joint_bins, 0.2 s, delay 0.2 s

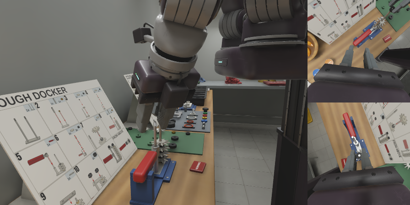R joints -40 22 50 99 138 25 11, 327 117 176, 17 50 -85, 95 -31 1, 19. L joints 54 9 61 89 47 44 28, 311 346 214, 30 -44 -84, -83 -55 -1, 33. Torso joints 882. Base. Camera 246 719 326, 16 -97 -19, -99 -16 -2

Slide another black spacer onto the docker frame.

128 141 137 113 137 133 118 27 128 128 128 128 128 128 128 90 128 128 128 128
